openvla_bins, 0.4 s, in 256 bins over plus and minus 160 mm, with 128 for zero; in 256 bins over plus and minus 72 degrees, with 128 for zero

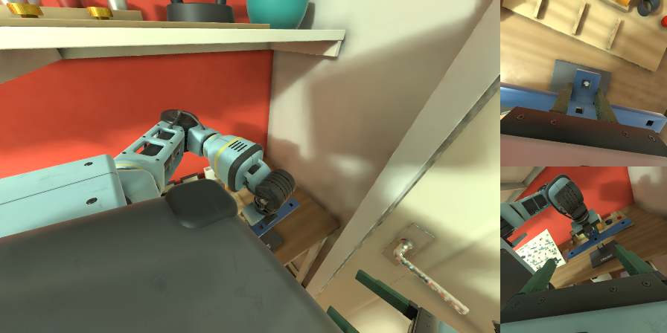R 171 219 281, -61 -30 73, 78 -7 62, 110. L 14 170 537, -20 58 79, 78 -39 49, 40. Base. Head 51 39. Camera 614, 0 -78 -63

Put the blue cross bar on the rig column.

128 128 128 128 128 128 255 128 114 116 129 128 129 69 128 128 128 128 128
